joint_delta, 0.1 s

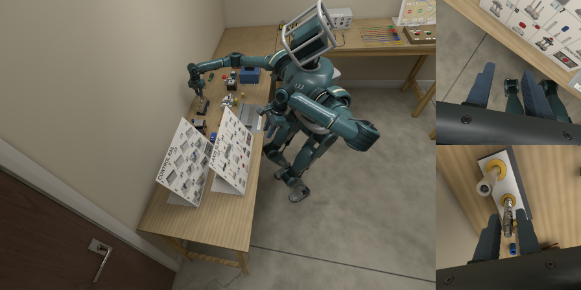R joints 79 56 -67 59 -102 98 131, 534 -491 956, 0 0 -100, -77 64 0, 20. L joints 137 59 -102 121 -69 91 51, 381 217 1160, 30 -6 -95, -19 -98 0, 35. Torso joints 382. Base. Camera 717 807 1912, -11 -64 -76, -92 35 -16

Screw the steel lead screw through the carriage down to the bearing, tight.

R506499490497505499225500 B500500500
